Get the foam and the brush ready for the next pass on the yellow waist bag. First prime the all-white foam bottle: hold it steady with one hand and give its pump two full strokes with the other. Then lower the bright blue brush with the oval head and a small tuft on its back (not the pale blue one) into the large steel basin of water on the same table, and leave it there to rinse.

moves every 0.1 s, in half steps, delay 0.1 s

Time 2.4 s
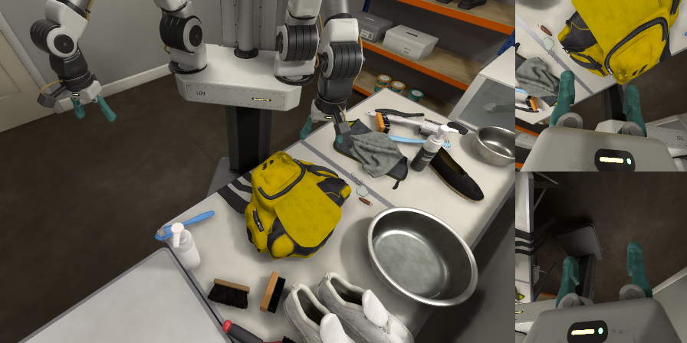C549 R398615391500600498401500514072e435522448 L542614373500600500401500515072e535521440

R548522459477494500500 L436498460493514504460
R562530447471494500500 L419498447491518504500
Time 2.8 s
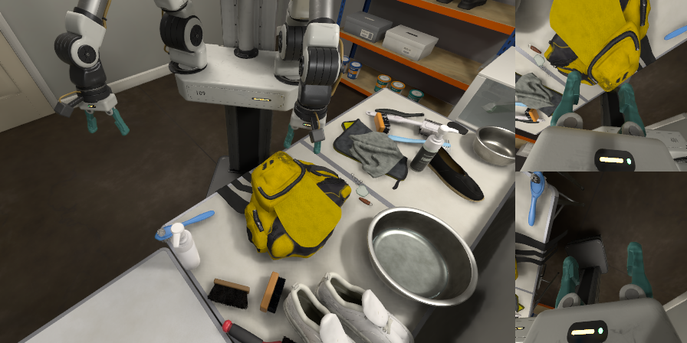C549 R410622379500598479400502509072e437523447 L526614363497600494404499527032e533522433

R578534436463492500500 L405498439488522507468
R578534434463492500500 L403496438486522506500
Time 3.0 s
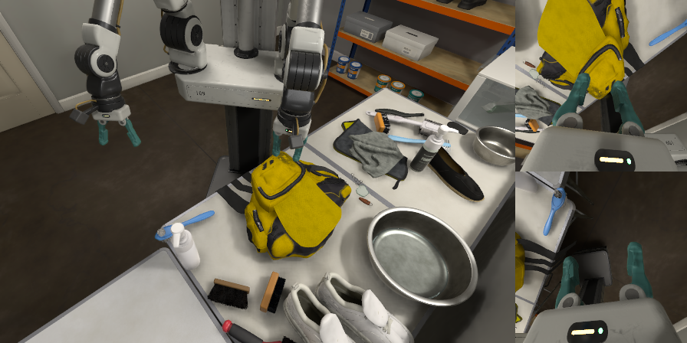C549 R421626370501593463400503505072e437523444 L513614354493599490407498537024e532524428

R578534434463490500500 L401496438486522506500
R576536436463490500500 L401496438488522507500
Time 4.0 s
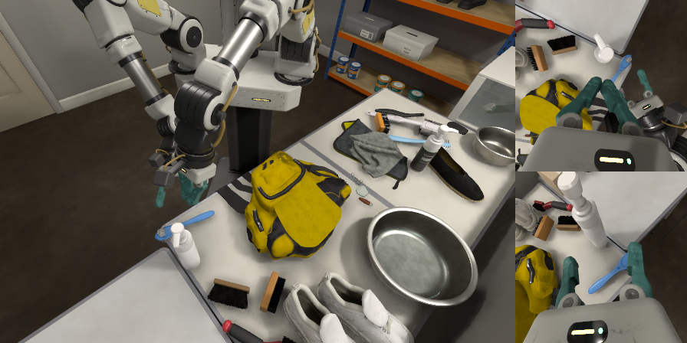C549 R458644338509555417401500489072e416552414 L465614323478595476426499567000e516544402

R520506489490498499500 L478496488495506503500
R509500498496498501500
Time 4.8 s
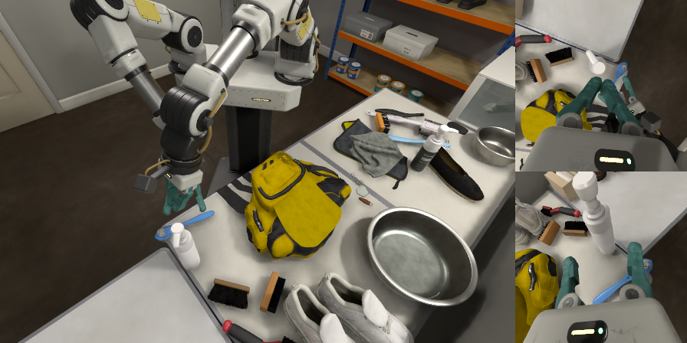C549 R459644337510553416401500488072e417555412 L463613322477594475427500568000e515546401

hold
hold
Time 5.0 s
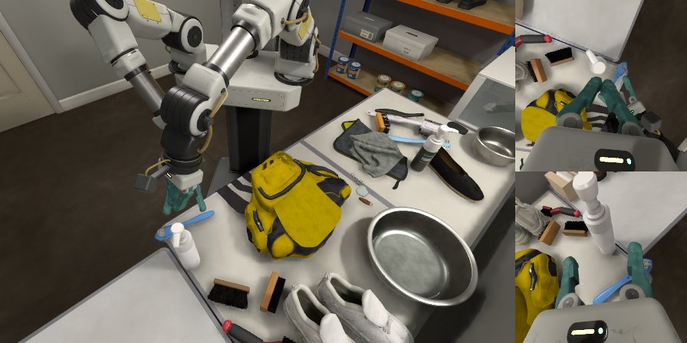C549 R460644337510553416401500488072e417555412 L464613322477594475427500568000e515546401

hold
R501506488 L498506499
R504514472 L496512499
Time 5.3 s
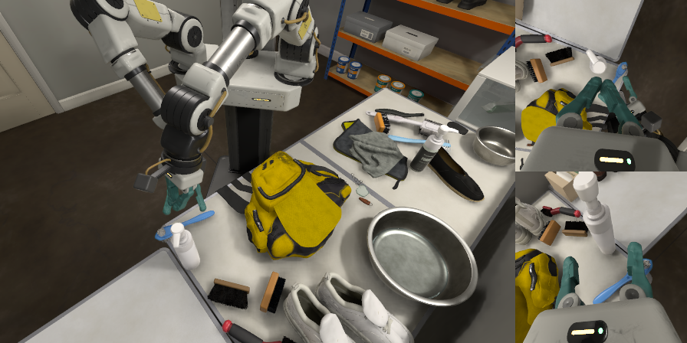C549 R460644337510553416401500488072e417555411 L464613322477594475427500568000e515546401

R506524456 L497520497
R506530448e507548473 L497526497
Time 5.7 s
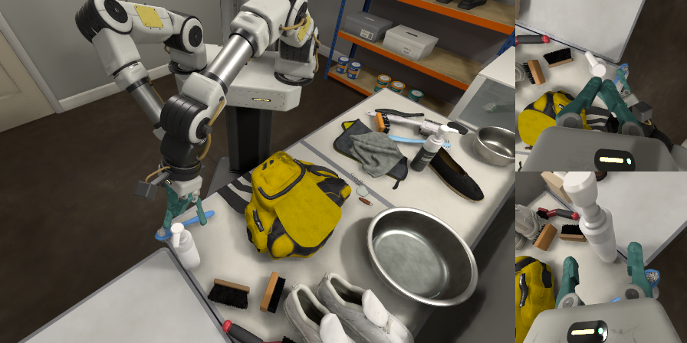C549 R461651325510553416401500488072e419564406 L462619321477594475427500568000e514549399

R506520462 L495528496
R506516471 L497526497
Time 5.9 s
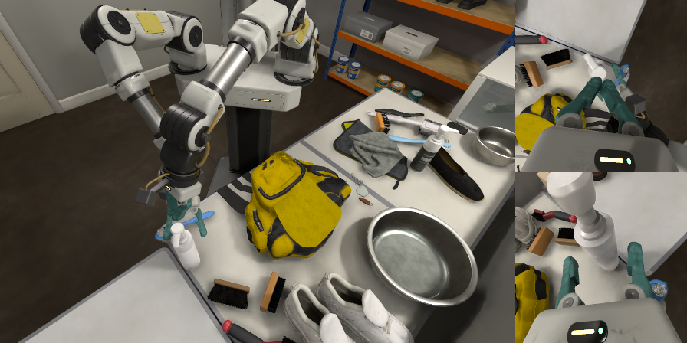C549 R461653321510553416401500488072e421568404 L462622320477594475427500568000e513551398

R502512476 L497520497
R503512480 L498512499
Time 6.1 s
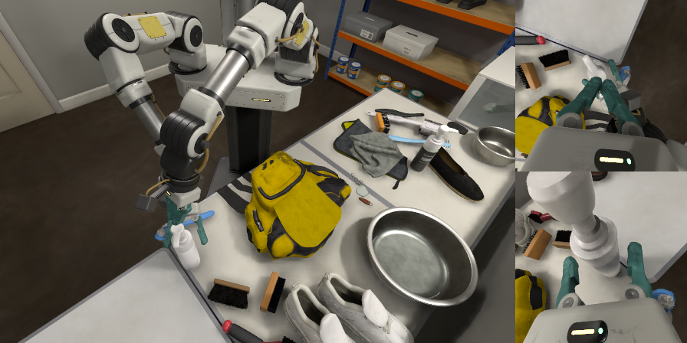C549 R462655318510553416401500488072e422570403 L461625320477594475427500568000e512553397

R501506490 L499504502
R501500498
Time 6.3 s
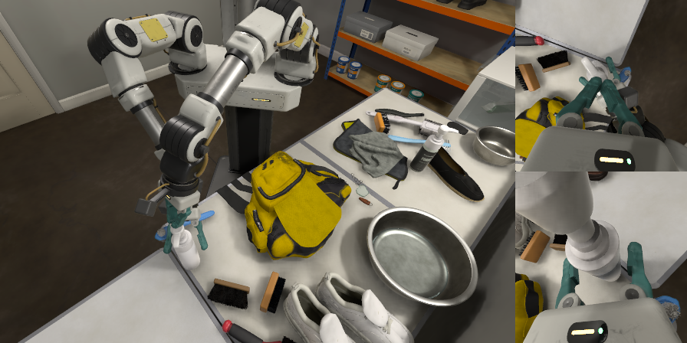C549 R462656316510553416401500488072e423571402 L461626319477594475427500568000e512554397

L501498502
R501496502500500500469
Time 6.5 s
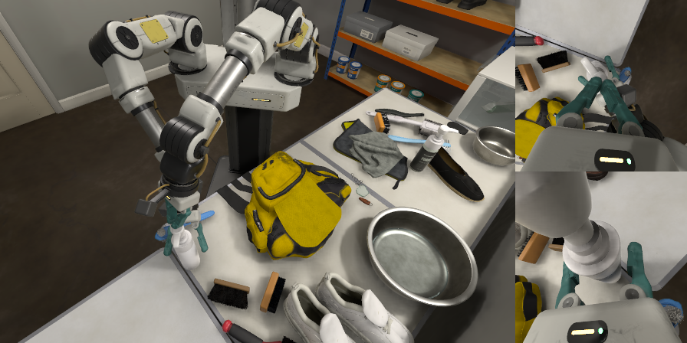C549 R462656316510553416401500488072e423571402 L461626319477594475427500568000e512554397

R501498502
hold
hold
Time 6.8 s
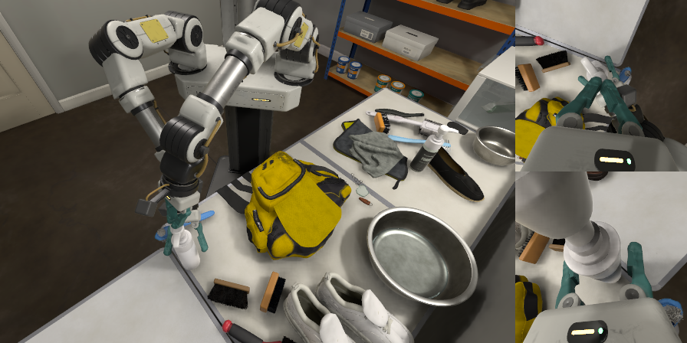C549 R462656316510553416401500488072e423571402 L461626319477594475427500568000e512554397

hold
hold
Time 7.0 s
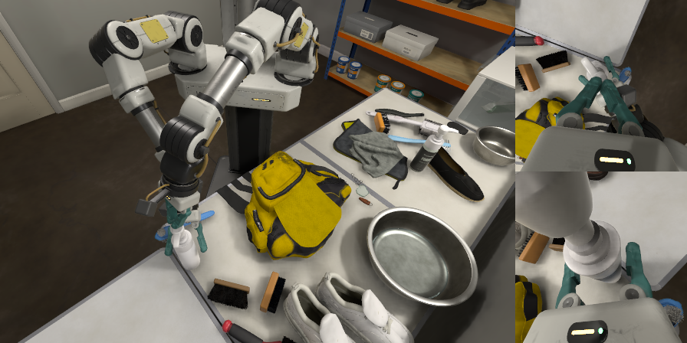C549 R462656316510553416401500488044e423571402 L461626319477594475427500568000e512554397

hold
hold
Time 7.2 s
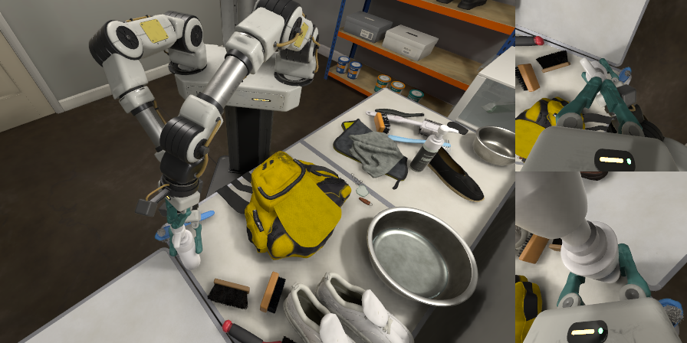C549 R462656316510553416401500488042e423571402 L461626319477594475427500568000e512554397

hold
hold
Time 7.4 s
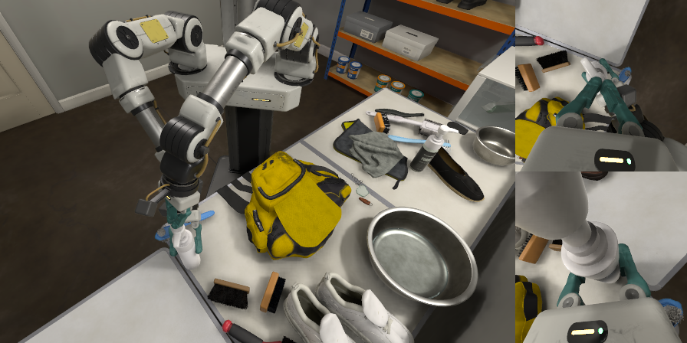C549 R462656316510553416401500488042e423571402 L461626319477594475427500568000e512554397

L501502502
L501508502
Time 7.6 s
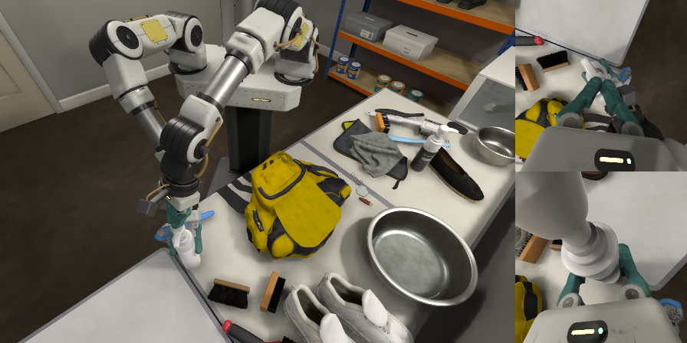C549 R462656316510553416401500488042e423571402 L461626319477594475427500568000e512554397

L501512502
L501514502
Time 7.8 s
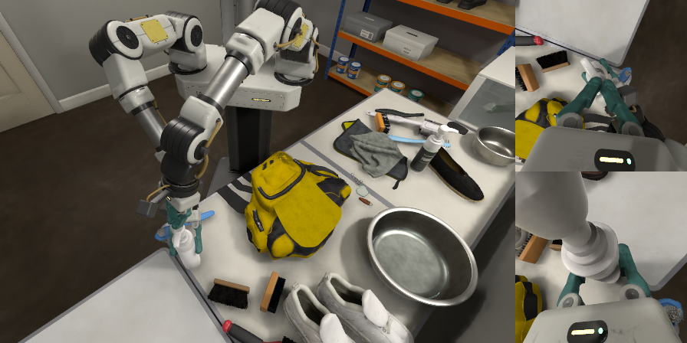C549 R462656316510553416401500488042e423571402 L461628319477594475427500568000e512554397

L499516502
L499518502
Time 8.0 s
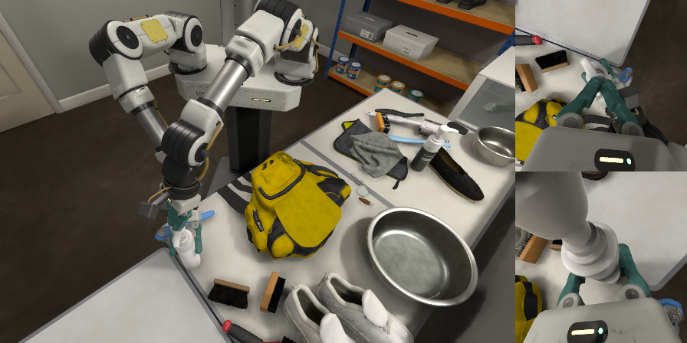C549 R462656316510553416401500488042e423571402 L461629319477594475427500568000e512555396

L501526502
L501534502
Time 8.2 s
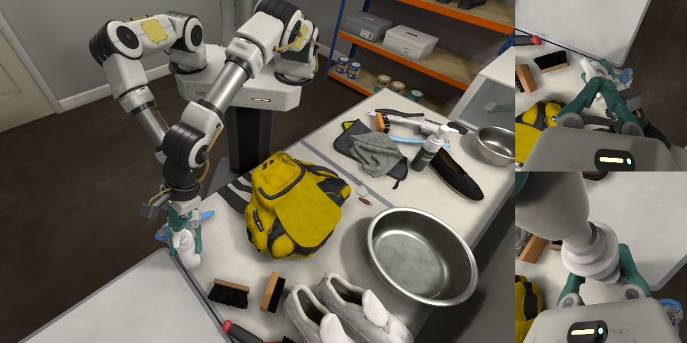C549 R462656316510553416401500488042e423572402 L461630319477594475427500568000e512555396

L502536501
L499540502
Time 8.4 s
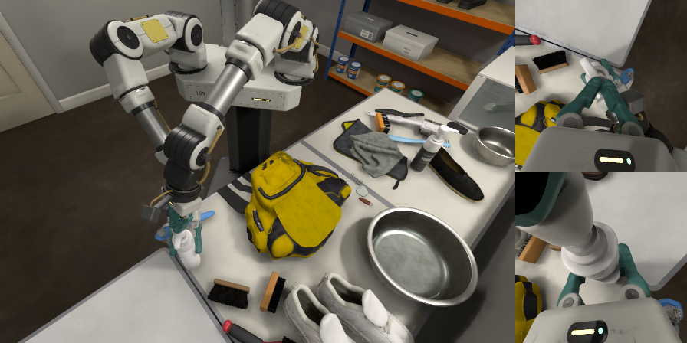C549 R462656316510553416401500488042e423572402 L461632319476594474427500568000e512556396

L499540502
L499538502
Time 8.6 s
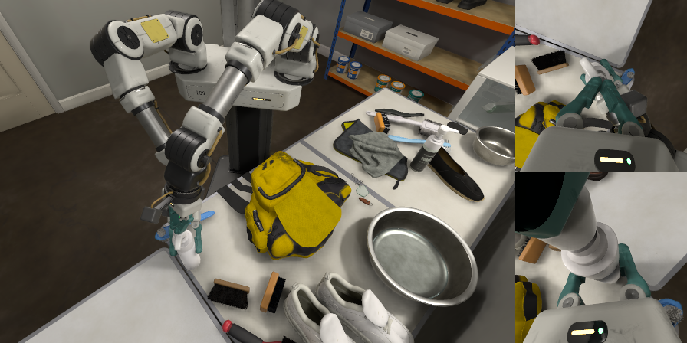C549 R462656316510553416401500488042e423572402 L461633319476594474427500568000e511557395

hold
hold
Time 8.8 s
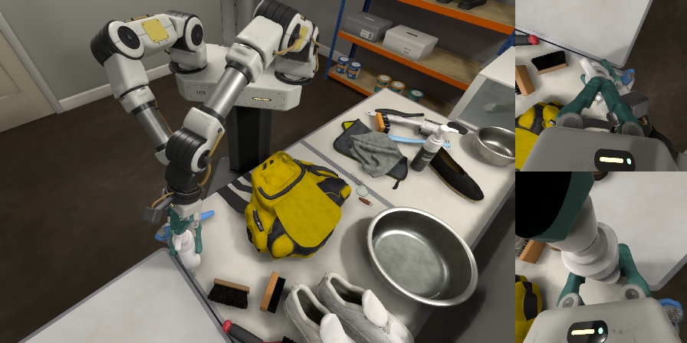C549 R462656316510553416401500488042e423572402 L461633319476594474427500568000e511557395

L500524500
L500510500
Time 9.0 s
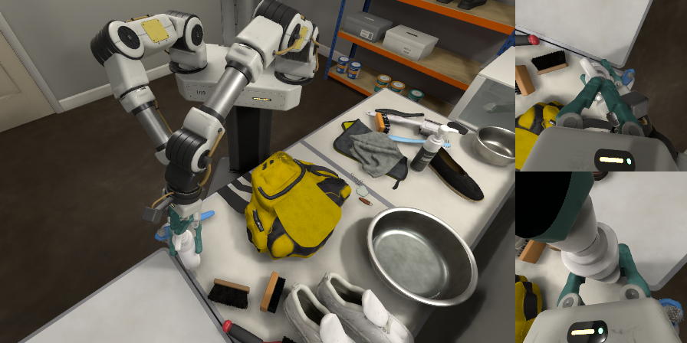C549 R462656316510553416401500488042e423572402 L461633319476594474427500568000e511557395

L499496502
L499488502
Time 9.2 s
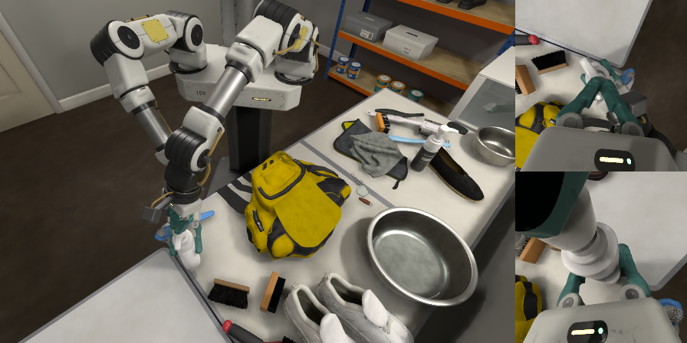C549 R462656316510553416401500488042e423572402 L461631319476594475427500568000e512556396

L499484502
L499484502
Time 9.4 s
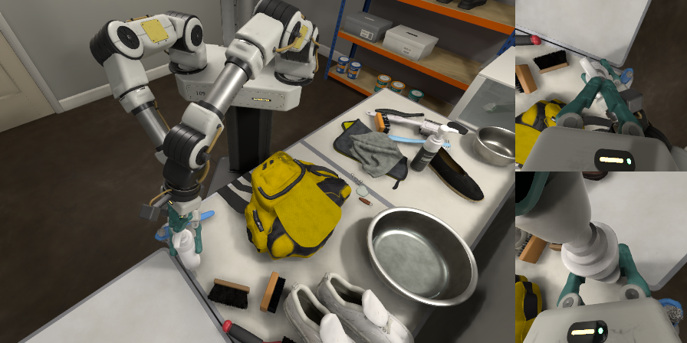C549 R462656316510553416401500488042e423572402 L461629319477594475427500568000e512555396

L499486502
L501494502
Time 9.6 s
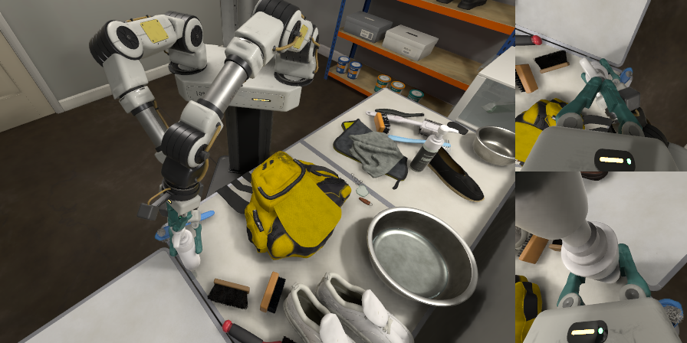C549 R462656316510553416401500488042e423571402 L461628319477594475427500568000e512554397

L503512503
L501524502
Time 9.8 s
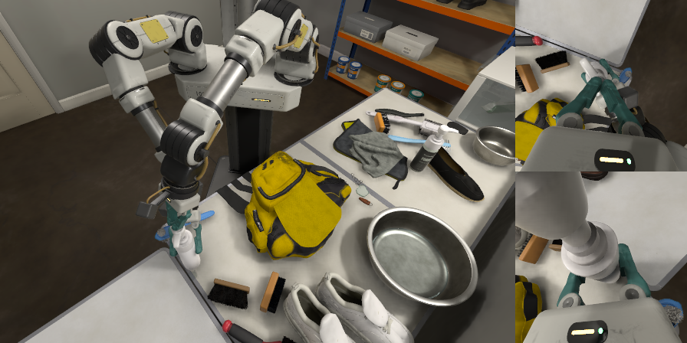C549 R462656316510553416401500488042e423571402 L461628319477594475427500568000e512555396

L501528502
L501534502
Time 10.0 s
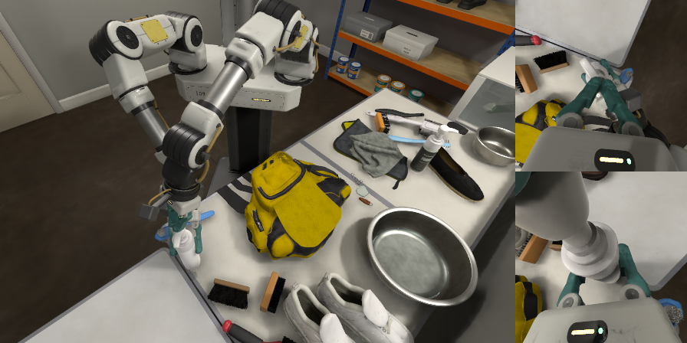C549 R462656316510553416401500488042e423572402 L461630319477594475427500568000e512555396

L501538502
L501540502
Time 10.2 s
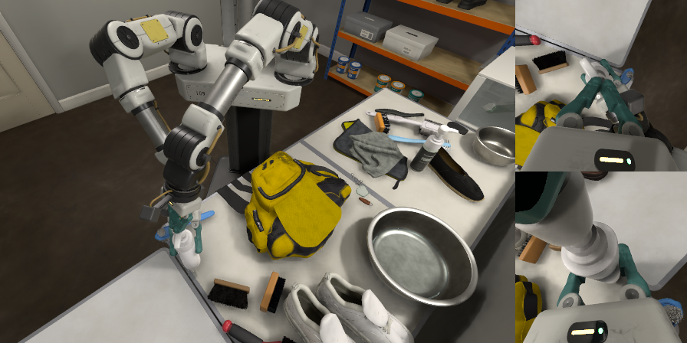C549 R462656316510553416401500488042e423572402 L461632319476594474427500568000e511556396

L501540502
L501538502
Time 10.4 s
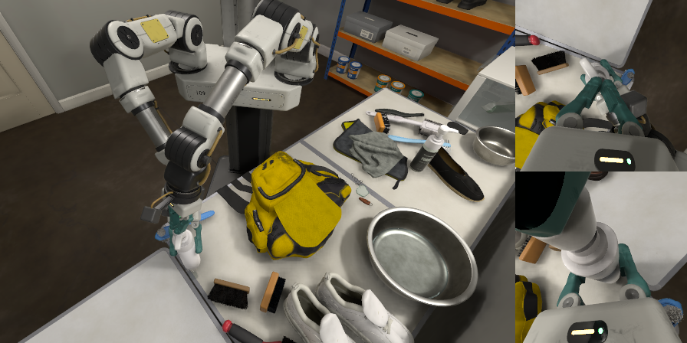C549 R462656316510553416401500488042e423572402 L461633319476594474427500568000e511557395

hold
hold
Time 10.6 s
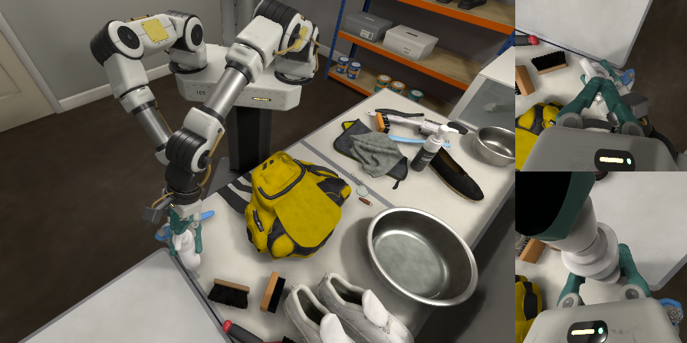C549 R462656316510553416401500488042e423572402 L461633319476593474427500568000e511557395

hold
hold
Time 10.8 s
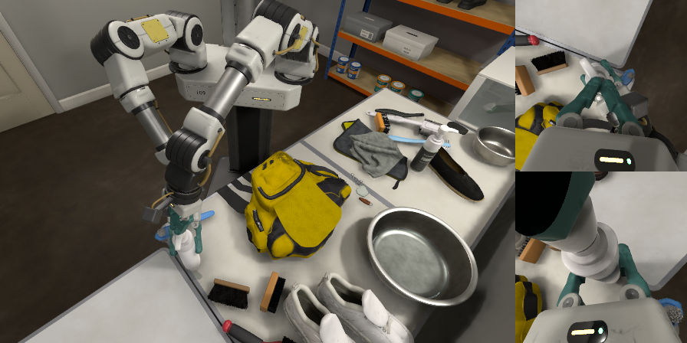C549 R462656316510553416401500488042e423572402 L461633319476593474427500568000e511557395

hold
L501524502
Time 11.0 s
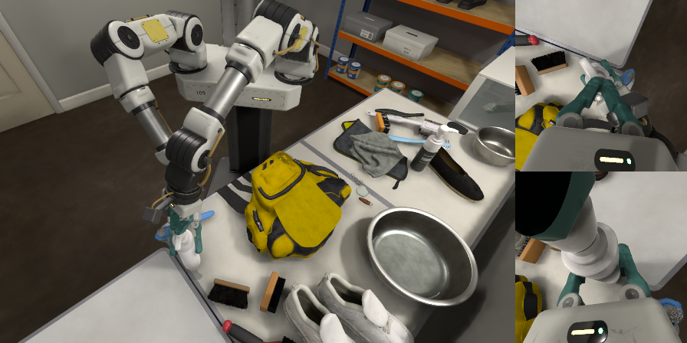C549 R462656316510553416401500488042e423572402 L461633319476593474427500568000e511557395

L501510502
L501498502
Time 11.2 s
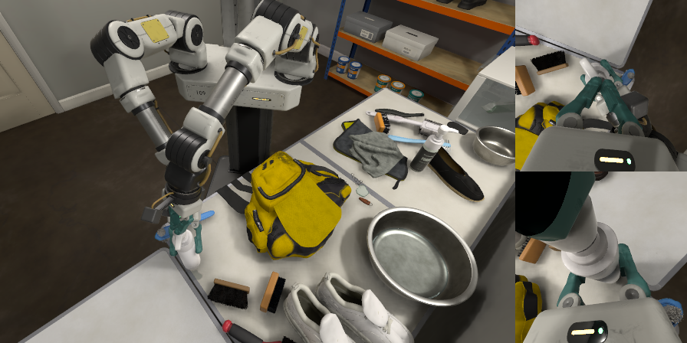C549 R462656316510553416401500488042e423572402 L461632319476594474427500568000e512556396

R500498500500500500529 L501488502
L501476502
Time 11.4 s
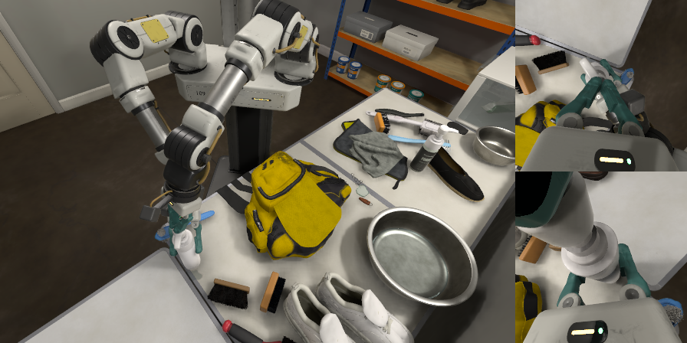C549 R462656316510553416401500488042e423572402 L461630319476594475427500568000e512555396

L501470502
L499470502
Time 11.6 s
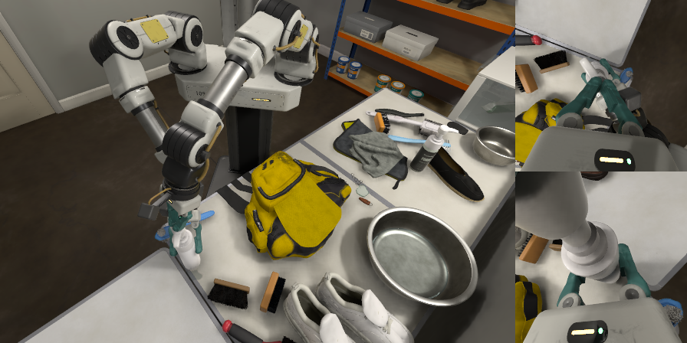C549 R462656316510553416401500488042e423571402 L461628319477594475427500568000e512554397

L501480504
L501486502
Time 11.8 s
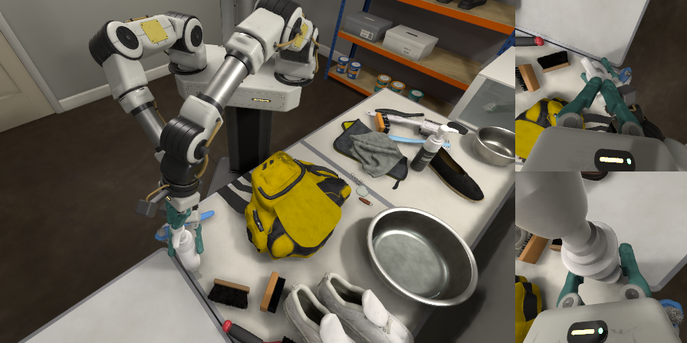C549 R462656316510553416401500488071e423571402 L461625319477594475427500568000e512553397

R501498502 L501488502
L501488502
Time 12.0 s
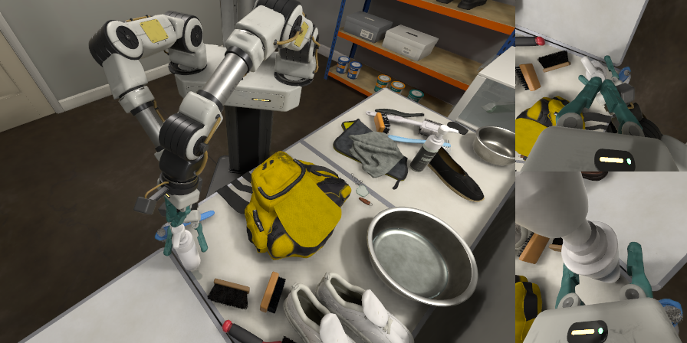C549 R462656316510553416401500488071e423571402 L461624319477594475427500568000e512553397

R501496504 L499486502500500500540
R500488516 L496484505500500500540
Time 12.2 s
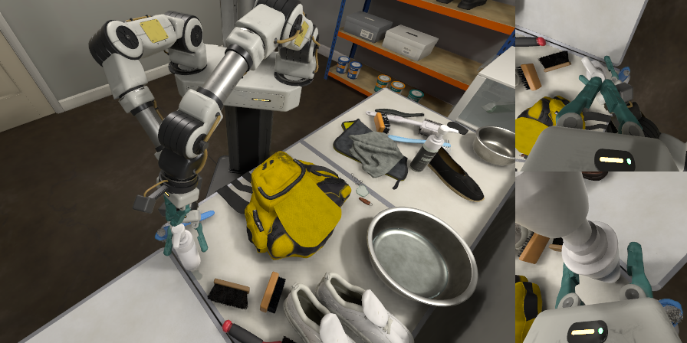C549 R462656316510553416401500488071e423571402 L461623319477594475427500568000e512552398

R497478534 L494482513498502499540
R491466556 L488480520499502498540
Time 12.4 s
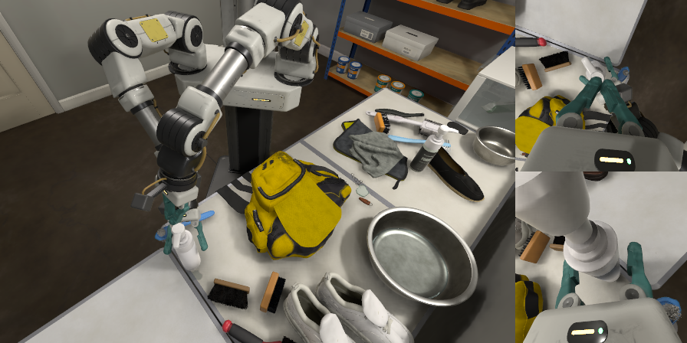C549 R461654319510553416401500488071e421568404 L460621320477594475427500569000e512551399

R480456567 L482478526499504496540
R451456557 L479484530500506494540
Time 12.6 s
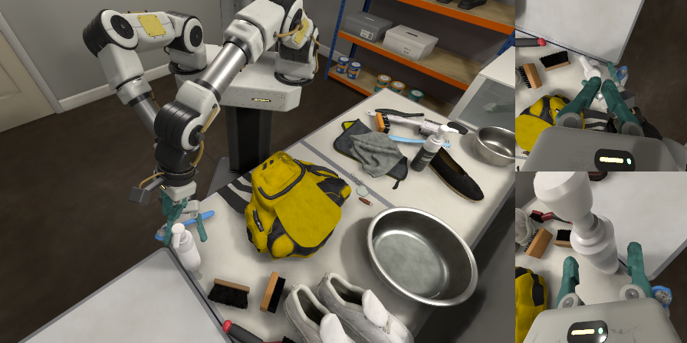C549 R460650325510553416401500488071e419562407 L459619322478594475428501569021e511549400

R424464542e443464549 L477492531500506494519
R407470529 L475510532500506494500
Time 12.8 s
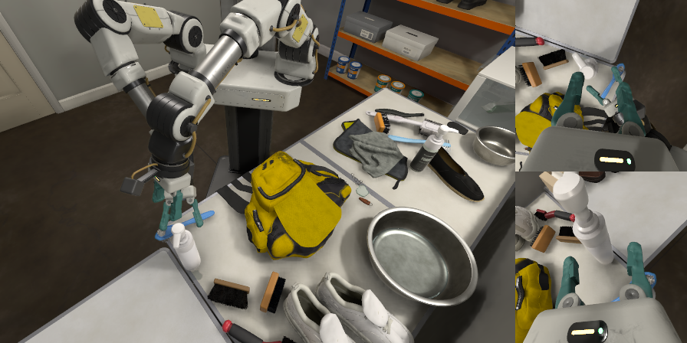C549 R454646330510553416401500488071e413557413 L456617325479595475429503571053e510548402

R399474520 L474526534500506494500
R400476516 L476538533500506492500
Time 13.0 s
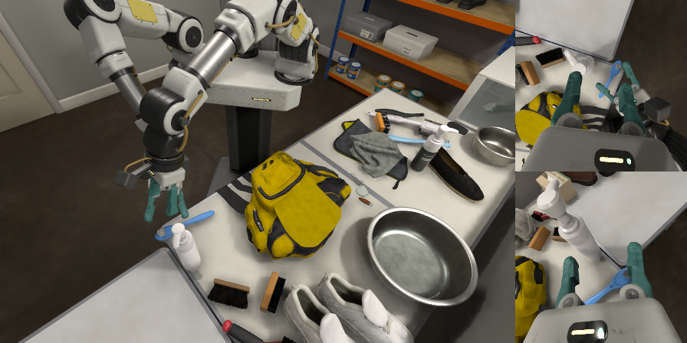C549 R444643333510553416401500488071e407555419 L453619328481595476431505572053e508548403

R398476516 L481544530498508491500
R400476518 L484552529498508491500
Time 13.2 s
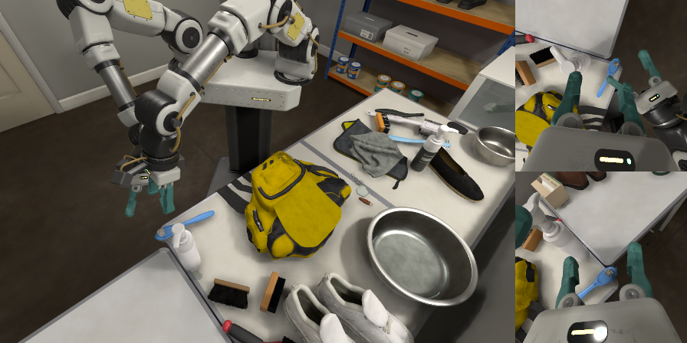C549 R430640335510553416401500488071e401553425 L450625332484596476434508575053e505549403

R402474519 L485556525498508491500
R406474516 L485560523500508492500
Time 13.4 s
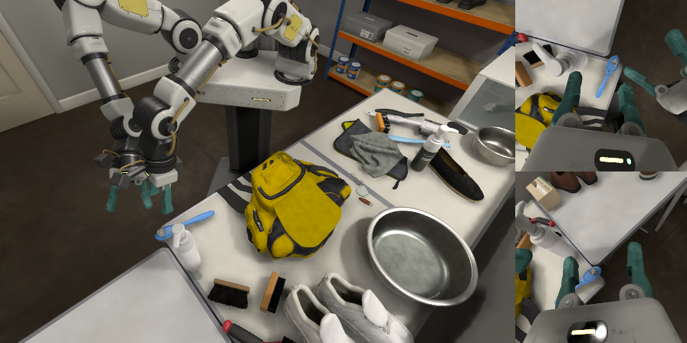C549 R422638337510553416401500488071e396553432 L449630334486596476436510576053e503551403

R413478514 L488562522500508492500
R435484511 L488560522498508491500
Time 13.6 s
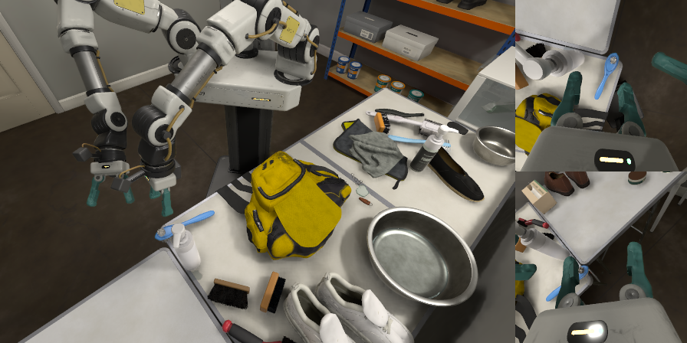C549 R412635338510553416401500488071e392554438 L447637337488597477438512578053e500554403

R456488509 L488560520498508491500
R480492505 L492556514500508494500
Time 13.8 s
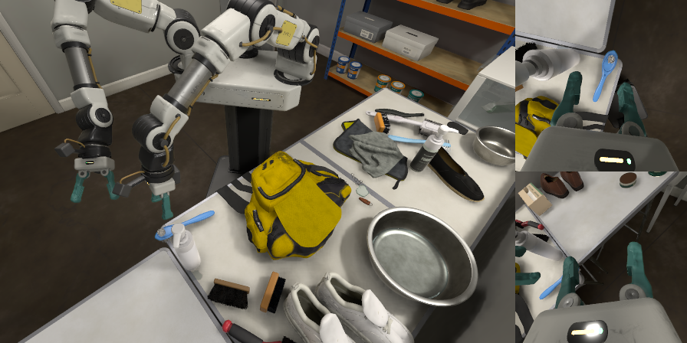C549 R404634339510553416401500488071e389555442 L445645339492597476442515580053e497558402

L494550513500506494500
L498538508499504496500
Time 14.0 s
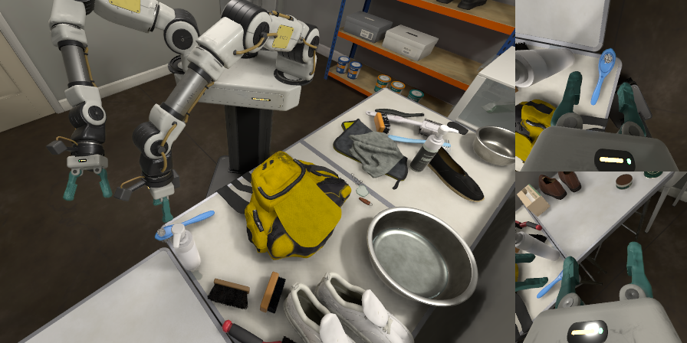C549 R403634340510553416401500488071e389556443 L444649340493597476444516581053e495561402

L501528504499504498500
L503514503499502498500
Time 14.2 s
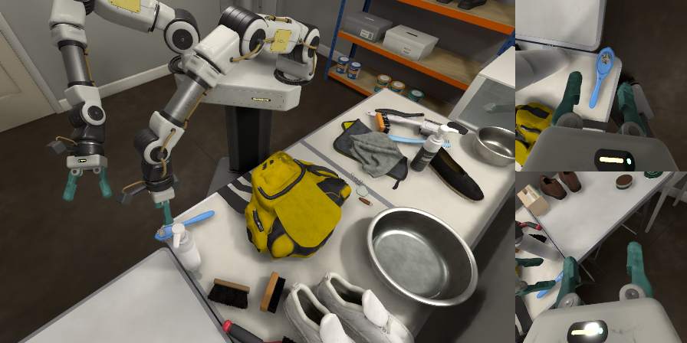C549 R403634339510553416401500488071e389556443 L444654341494597477445517582053e494563402

hold
hold
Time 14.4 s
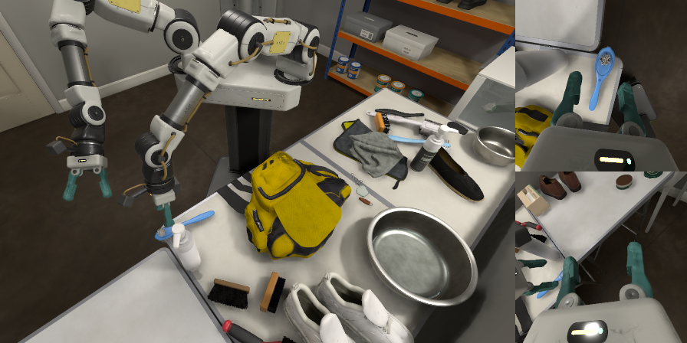C549 R403634339510553416401500488071e389556443 L444655341495597476446518582053e494564402

hold
hold
